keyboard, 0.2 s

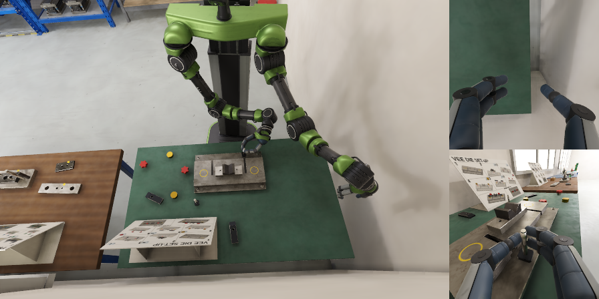R 47 1056 567, -82 24 -52, -54 0 84, 4, tips 0 -11 145, 12 9 147, -12 10 147. L 490 965 277, 0 100 0, 99 0 -10, 53, tips 0 36 146, 12 -34 147, -12 -34 147. Base. Camera 1997, -5 88 47, 100 6 0

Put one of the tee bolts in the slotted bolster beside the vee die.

R> f1 s3 e1 x4
